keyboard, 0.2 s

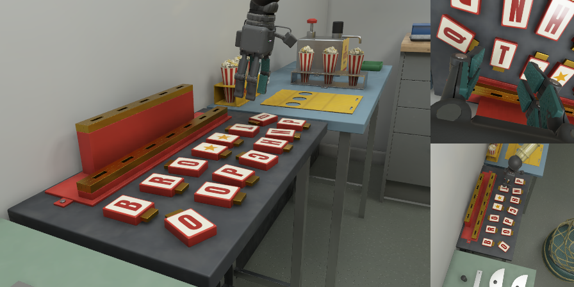R 81 205 906, -12 99 6, -45 0 -89, 61. Camera 320, -1 35 94, 100 2 0

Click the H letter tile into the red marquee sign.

> a9 f29 s4 q1
